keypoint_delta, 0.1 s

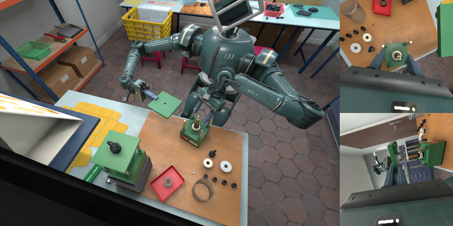R -76 568 496, 81 1 -58, -1 100 0, 9. L 136 575 400, -33 91 -23, -57 0 82, 58. Base. Camera 816, -1 81 59, 100 1 0

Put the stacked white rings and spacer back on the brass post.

R500500500500508500500490500 L510498459497501492514501493 B500500500
